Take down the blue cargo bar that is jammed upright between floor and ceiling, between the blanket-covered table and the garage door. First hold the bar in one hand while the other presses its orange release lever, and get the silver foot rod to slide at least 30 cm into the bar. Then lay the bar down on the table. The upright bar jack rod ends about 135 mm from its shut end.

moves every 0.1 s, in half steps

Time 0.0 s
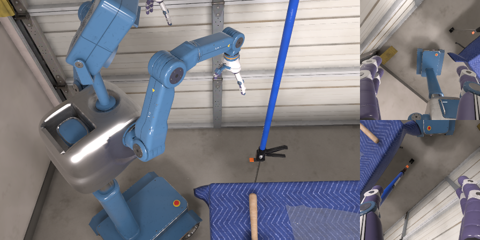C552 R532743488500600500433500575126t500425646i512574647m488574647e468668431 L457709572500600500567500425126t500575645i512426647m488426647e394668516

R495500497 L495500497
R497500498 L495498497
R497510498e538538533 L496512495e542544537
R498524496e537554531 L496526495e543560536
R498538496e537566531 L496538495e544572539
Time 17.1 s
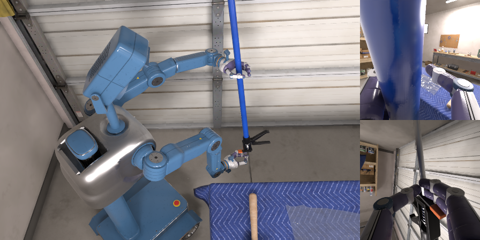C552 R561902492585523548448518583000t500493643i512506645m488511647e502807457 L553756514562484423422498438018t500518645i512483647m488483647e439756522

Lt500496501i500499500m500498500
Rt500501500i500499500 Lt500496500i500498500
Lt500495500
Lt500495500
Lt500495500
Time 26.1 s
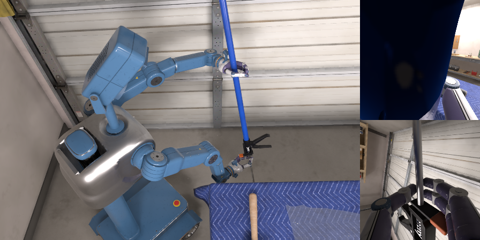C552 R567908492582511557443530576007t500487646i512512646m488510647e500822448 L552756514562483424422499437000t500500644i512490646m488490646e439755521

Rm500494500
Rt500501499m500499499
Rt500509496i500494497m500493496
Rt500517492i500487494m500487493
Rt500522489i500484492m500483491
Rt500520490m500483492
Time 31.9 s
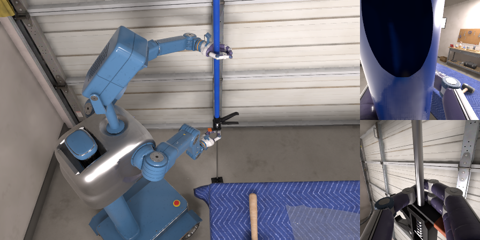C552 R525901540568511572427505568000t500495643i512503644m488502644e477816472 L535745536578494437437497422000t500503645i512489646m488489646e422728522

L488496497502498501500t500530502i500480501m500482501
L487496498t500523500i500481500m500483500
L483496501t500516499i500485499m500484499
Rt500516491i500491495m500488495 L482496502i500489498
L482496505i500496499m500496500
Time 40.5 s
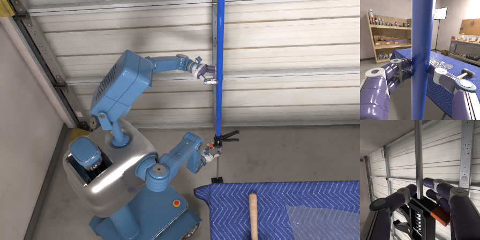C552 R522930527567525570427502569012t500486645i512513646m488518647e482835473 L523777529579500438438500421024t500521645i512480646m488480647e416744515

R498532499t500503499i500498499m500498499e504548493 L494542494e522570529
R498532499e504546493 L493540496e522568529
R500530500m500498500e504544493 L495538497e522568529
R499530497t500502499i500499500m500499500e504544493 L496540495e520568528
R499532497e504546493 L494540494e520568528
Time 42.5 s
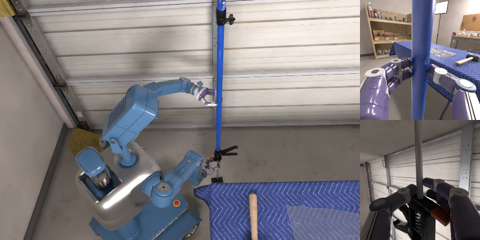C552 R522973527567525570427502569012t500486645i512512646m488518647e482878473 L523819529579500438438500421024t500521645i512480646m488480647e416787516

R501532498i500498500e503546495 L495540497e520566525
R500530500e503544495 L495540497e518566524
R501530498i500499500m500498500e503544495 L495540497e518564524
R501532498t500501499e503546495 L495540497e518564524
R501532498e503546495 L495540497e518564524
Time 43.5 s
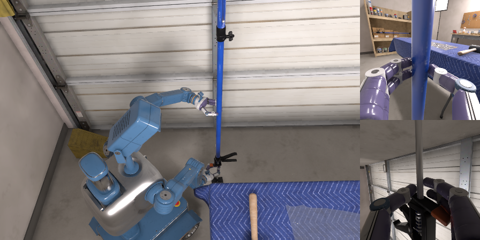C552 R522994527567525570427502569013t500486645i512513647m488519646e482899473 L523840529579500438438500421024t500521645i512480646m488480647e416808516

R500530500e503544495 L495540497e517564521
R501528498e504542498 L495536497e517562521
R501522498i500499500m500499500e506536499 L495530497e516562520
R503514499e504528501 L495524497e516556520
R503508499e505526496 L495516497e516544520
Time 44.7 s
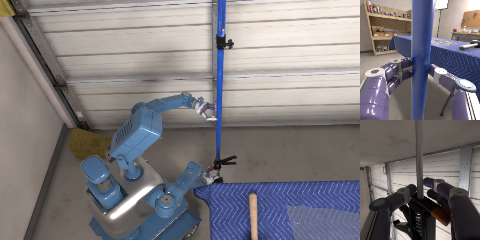C552 R522999527567525570427502569014t500486645i512513647m488519647e482908474 L523850529579500438438500421024t500521645i512480646m488480647e416819516

R500504500t500504499i500496499m500495499
R501510498t500503499i500497499m500496499
R501516498t500502499i500498499m500498500
R501518498
R501520498t500501500i500499500m500499500
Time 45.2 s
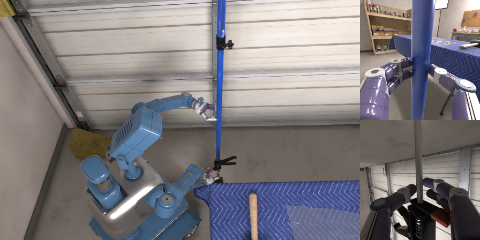C552 R522999527567525570427501568012t500486645i512512646m488519646e481912472 L523851529579500438438500421024t500521645i512480646m488480647e416819516

R499514494 L495496497
R493506488t500501500 L495498497
R482502476 L495502497
R472500467497500505500 L498504496
R467502459494500506500t500498500i500502500m500497500 L498506496
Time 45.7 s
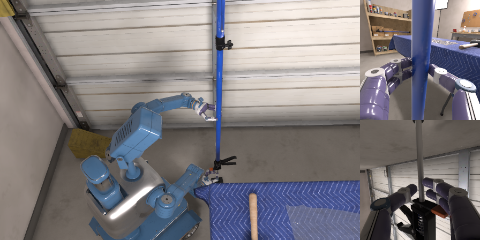C552 R518999522566527570427500569011t500487645i512512647m488518646e481913472 L523851529579500438438500421024t500521645i512480646m488480647e416819516

R466502454492500509500
R470500459492500509500 L499508497
R479498470493500507500
R488500482495500504500
hold
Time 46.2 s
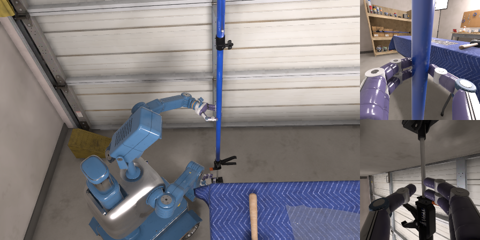C552 R513999514564535568427500569013t500485646i512514647m488515646e482908474 L523851529579499438438501421024t500521645i512480646m488480647e416819516

hold
hold
hold
hold
R500500500
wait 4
R498496499 L498508496
R498492499e502504494 Le519518522
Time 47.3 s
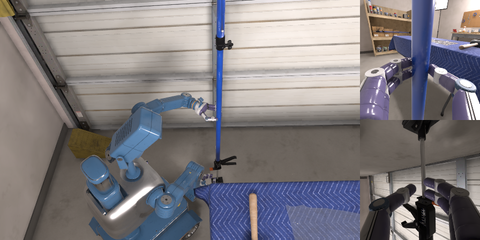C552 R513999514564535568427500569013t500485646i512514647m488515646e482908474 L523851529579499438438501421024t500521645i512480646m488480647e416819516

R498488499e502500494
R500484500e502496494 Le522514524
R498480499e502492494 Le522512524
R498476499e502488494 Le524510525
R498474499e502486494 L499510497e526508526
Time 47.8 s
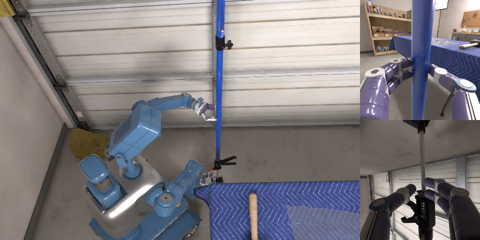C552 R513999514564535568427500569013t500485646i512514647m488515646e482904474 L523851529579499438438501421024t500521645i512480646m488480647e417816517

R500472500e502484494 Le526506526
R500466500e502478494 Le527504528
R498466499e502476494 Le527504528
R498462499e502474494 Le527504528
R498460499e502472494 Le526504529
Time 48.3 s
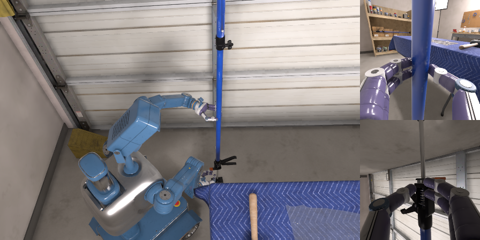C552 R513996514564535568427500569013t500485646i512514647m488515646e482895474 L523851529579499438438501421024t500521645i512480646m488480647e420810519

R500458500e502470494 L498510496e528502530
R500456500e502468494 Le528502530
R498454499e502466494 Le528504530
R498454499e503466495 Le528506530
R500452500e503464495 Le528506530
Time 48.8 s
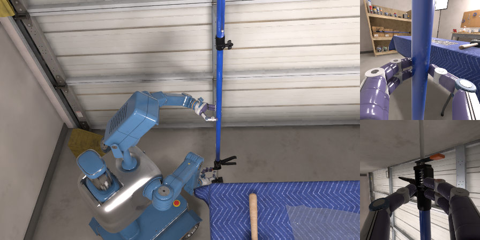C552 R513984514564535568427500569013t500485646i512514647m488515646e482883474 L523851529579499438438501421024t500521645i512480646m488480647e423803521

R500452500e503464495 Le528508530
R498452499e502464497 Le526510529
R498452499e502464497 Le525512531
R500452500e503464495 Le523512530
R500454500e503466495 Le523512530
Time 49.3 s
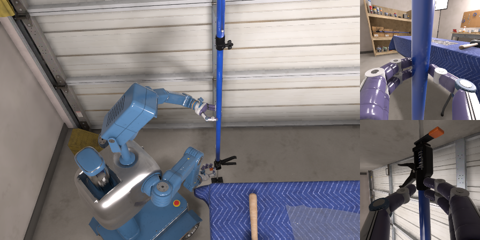C552 R513971514564535568427500568013t500485646i512514647m488515646e482871474 L523851529579499438438501421024t500521645i512480646m488480647e427798524

R498458499e503470492 Le523514530
R498458499e503470492 Le523514530
R501458498e503470492 L498508496e522514529
R501460498e503472492 Le520518528
R498462499e503472492 Le520518528
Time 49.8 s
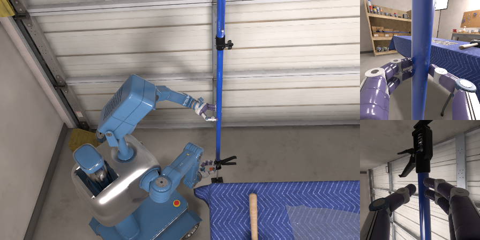C552 R513960514564535568427500569013t500485646i512514647m488515646e482860474 L523851529579499438438501421024t500521645i512480646m488480647e430793527

R498464499e502476489 Le520518528
R498468499e503478492 Le517522525
R498472499e503482492 Le515526524
R498474499e502484494 Le513526520
R500476500e503488495 Le513528520
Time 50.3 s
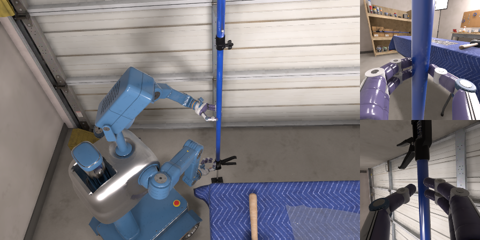C552 R513953514564535568427500569013t500485646i512514647m488515646e482852474 L523851529579499438438501421024t500521645i512480646m488480647e432790530

R498480499e503492495 Le511530519
R498484499e502494494
R500488500 L498506496
R500492500
hold
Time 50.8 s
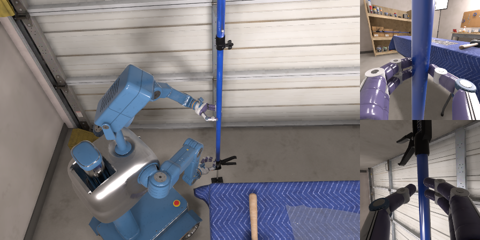C552 R513950514564535568427500569013t500485646i512514647m488515646e482849474 L523851529579499438438501421024t500521645i512480646m488480647e432789530

hold
R498496499t500499500i500501499m500501500
R499478497503498499500t500487500i500513499m500512500
R501454496505494496500t500481500i500519500m500518500
R502428494509492494500t500484500
R500408493510490492500
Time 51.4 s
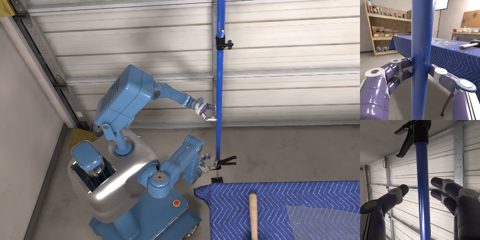C552 R513941513562531571425500566043t500469646i512529647m488529647e483842475 L523851529579499438438501421024t500521645i512480646m488480647e432789530

R500400493513488492500
R502396494514488490500
R503396492514488490500
R503398492514488490500
R502398494514488490500
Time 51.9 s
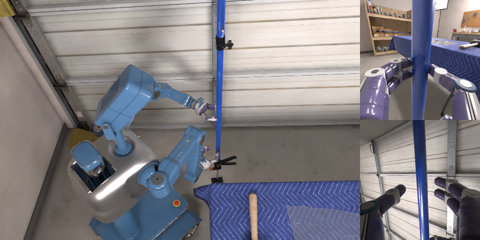C552 R513914512556519581418499557050t500466646i512533647m488533646e486824477 L523851529579499438438501421024t500521645i512480646m488480647e432789530

R502398494514488490500
R503398492513488492500
R503396492513488492500
R504398493513488492500
R506402494513484492500
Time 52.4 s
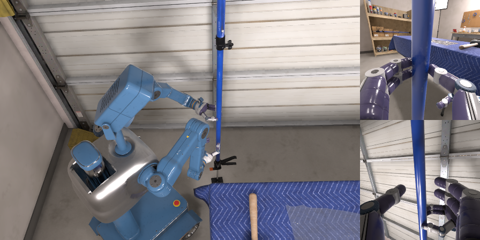C552 R514887510548506588412499548050t500466646i512533647m488533646e490804473 L523851529579499438438501421024t500521645i512480646m488480647e432789530

R511404495512480493500
R515408495508474496500
R521412497504468498500
R526414498503464499500
R528414497503462499500
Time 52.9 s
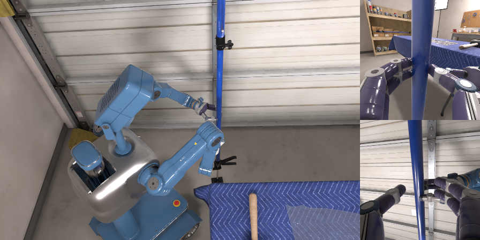C552 R518863510526499597403499526050t500466646i512533647m488533646e505782444 L523851529579499438438501421024t500521645i512480646m488480647e432789530

R528418494501462498500
R530418494498462499500
R532418495498464499500
R534418496498464499500
R532418499498462499500
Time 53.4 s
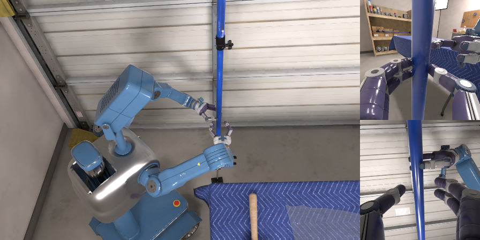C552 R524841510492498600400500492050t500466646i512533647m488533646e508772411 L523851529579499438438501421024t500521645i512480646m488480647e432789530

R523426515498464499500
R515434536499464502500
R502454547499470502500
R497472544500478500500
R496486524
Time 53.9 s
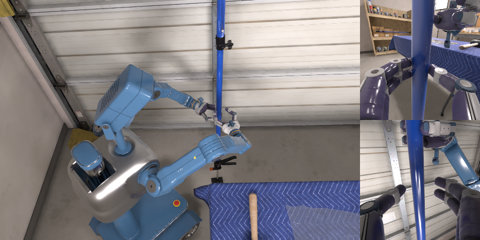C552 R527827518464500593407500464050t500466646i512533647m488533646e504768421 L523851529579499438438501421024t500521645i512480646m488480647e432789530

R498494506
hold
hold
R501500498500500500500
hold
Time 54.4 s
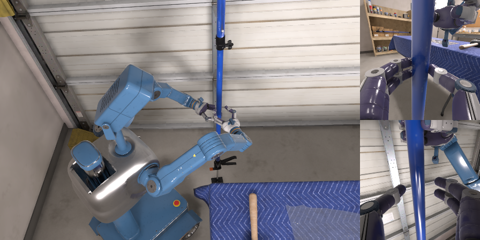C552 R526826519463499593407500463050t500466646i512533647m488533646e504768423 L523851529579499438438501421024t500521645i512480646m488480647e432789530

R499500509t500505500i500495500m500495500
R494500527
R492500538t500505500i500495500
R492500533i500498500m500499500
R496498521t500509498i500493499m500494499
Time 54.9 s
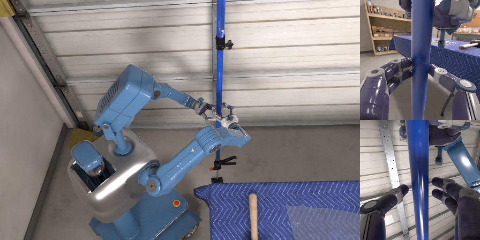C552 R525826527463500593407500463040t500471646i512528647m488529646e501769431 L523851529579499438438501421024t500521645i512480646m488480647e432789530

Rt500503499i500497499m500498500
Rt500508498i500494499m500494499
Rt500497501i500502501m500501501
Rt500503501i500496501m500496501
Rt500502501
Rt500504500i500495500m500495500
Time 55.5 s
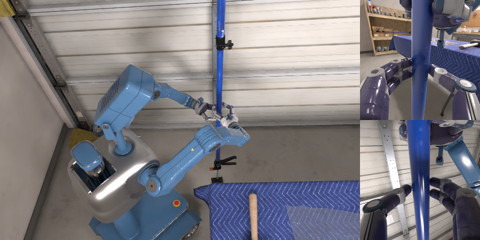C552 R525826527463499593407500463029t500478645i512523647m488523647e501769432 L523851529579499438438501421024t500521645i512480646m488480647e432789530

Rt500505500i500499499m500494499
Rt500504499i500495499m500496499
Rt500512496i500489497m500490497
Rt500520491i500482494m500484494
Rt500522490i500481493m500482493
Ri500481493m500482493
Rm500482494
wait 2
Lt500489496i500509497m500510497
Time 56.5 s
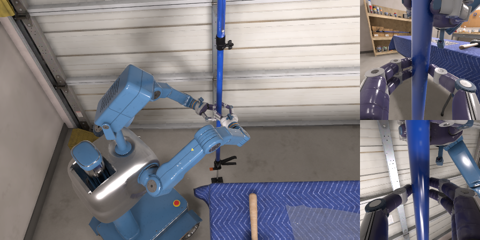C552 R525826527463499593407500463024t500480645i512521647m488521646e501769432 L523851529579499438438501421024t500521645i512480646m488480647e432789530

Lt500501500i500501500m500501500
Lt500502500i500498500m500498500
Lt500504500i500496500m500496500
R499500497 L496502495t500506500i500494500m500493500
Li500493500m500493499
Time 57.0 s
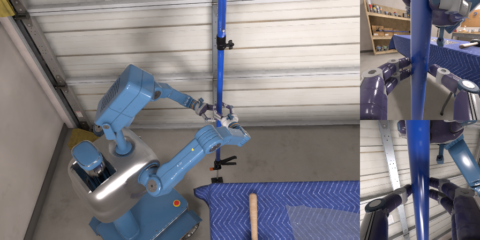C552 R525826527463499593407500463023t500480645i512521646m488521646e501769432 L523852529579500438438500421035t500527645i512475646m488474647e432789530

Li500496500m500496499
Lm500499500
L498510496500496500500t500503500i500497500m500497500
L496530495500492500500t500503500
L494558494500486500500
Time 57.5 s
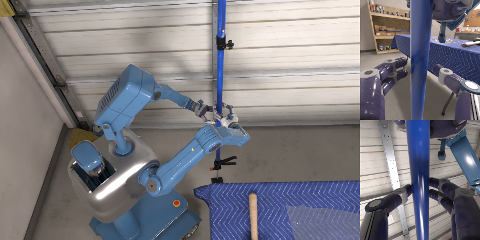C552 R525826527463499593407500463023t500480645i512521646m488521646e501769432 L523856529581500441441500419044t500531645i512470646m488470646e433790530

L494584494500480500500
L494600494500476500500
L494602494500474500500
L493604493500474500500
L493602493500474500500
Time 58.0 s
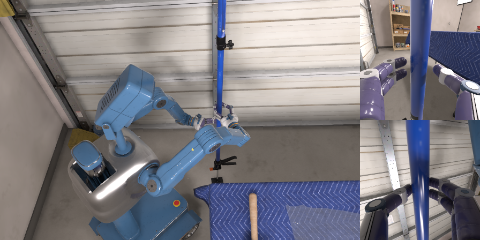C552 R525826527463499593407500463023t500480645i512521646m488521646e501769432 L522883529592500460460500408046t500532645i512469646m488469646e438806530

L493604493499474502500
L496604492500472500500
L494604491500472500500
L493604493500474500500
L494602494500474500500
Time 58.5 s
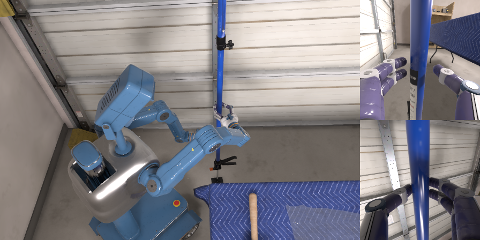C552 R525826527463499593407500463023t500480645i512521646m488521646e501769432 L521911528599499483483500401046t500532645i512469646m488469646e440830528

L494600494500474500500
L494588494499476502500
L494568494499480502500
L496540495502488501500
L495518497502494501500
